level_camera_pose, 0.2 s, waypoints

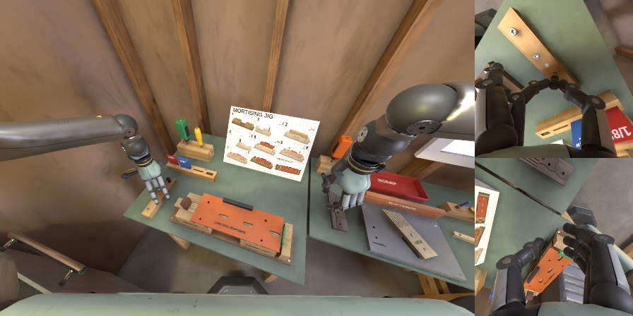R 290 437 242, 1 100 0, 28 0 -96, 30, tips 0 -25 145, 23 23 146, 0 23 146, -23 23 146. L -347 604 390, 4 100 -6, -44 7 89, 11, tips 0 16 144, 23 -84 143, 0 -13 146, -23 -82 143. Base. Camera 1523, 0 74 68, 100 0 0
R573609311501600500528500404030t500500500i500500500m500500500r500500500 L413651348504600494456507589011t500500500i500500500m500500500r500500500 B500500500

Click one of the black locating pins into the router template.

L414646347504600494459507591000t500480491i500502501m500529484r500505502
